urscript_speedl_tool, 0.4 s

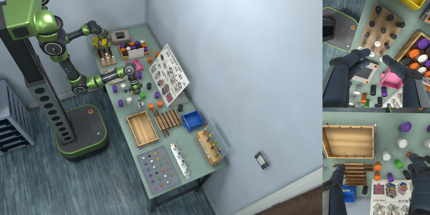R -79 1425 972, 0 100 0, -49 0 87, 126, tips 0 -75 146, 12 74 147, -12 74 147. L -368 1488 1521, 0 100 0, 72 0 70, 24, tips 0 21 146, 12 -20 146, -12 -20 146. Base. Camera 1669, 6 84 53, 100 -7 0

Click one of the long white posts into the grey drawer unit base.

speedl(in_tool([0.002, -0.002, 0.000, 0.00, 0.00, 0.00]), a=5) # right
rq_move(0) # right
set_thumb([0.000, 0.000, 0.000]) # right
set_index([0.000, 0.000, 0.000]) # right
set_middle([0.000, 0.000, 0.000]) # right
speedl(in_tool([-0.002, -0.002, -0.001, 0.00, 0.00, 0.00]), a=5) # left
rq_move(207) # left
set_thumb([0.000, 0.000, 0.000]) # left
set_index([0.000, 0.000, 0.000]) # left
set_middle([0.000, 0.000, 0.000]) # left
set_base([0.015, 0.020, -0.039])
